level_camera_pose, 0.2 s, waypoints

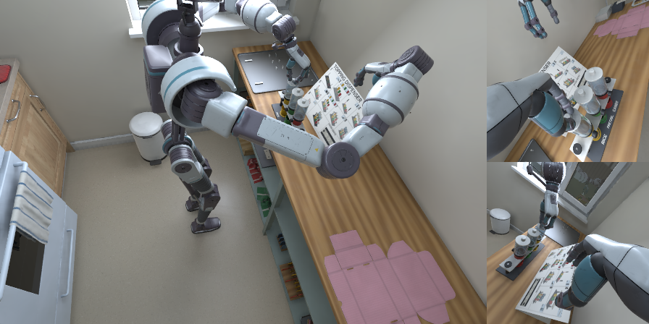R 572 771 917, 1 100 0, -28 0 96, 84, tips 22 6 153, 30 110 155, 6 110 155. L 320 897 1122, -2 100 1, -91 -2 41, 10, tips 21 -36 153, 30 -65 154, 5 -67 154. Base. Camera 2012, 6 83 56, 100 -7 0
R643693479501600500472500596084t500500500i500500500m500500500 L580724531498600501409498541010t500500500i500500500m500500500 B500500500

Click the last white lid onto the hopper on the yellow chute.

L580725531498600501409498541024t500507500i500489500m500489500
